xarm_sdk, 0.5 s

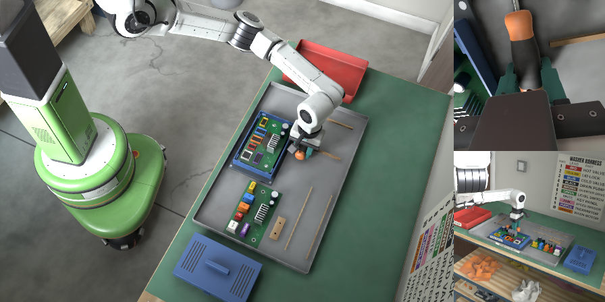R 833 -28 18, 0 0 -100, 98 -22 0, 33. Base. Camera 770 -750 1187, -13 49 -86, 97 24 -1
arm.set_servo_cartesian([832.9, -27.8, 18.3, -179.8, 0.0, 77.6])
arm.set_gripper_position(296)
base.move(0.0, 0.0, 0.0)

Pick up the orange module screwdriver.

arm.set_servo_cartesian([816.0, -56.7, 89.9, -180.1, 4.8, 77.6])
arm.set_gripper_position(0)
base.move(0.2, -0.2, 0.0)
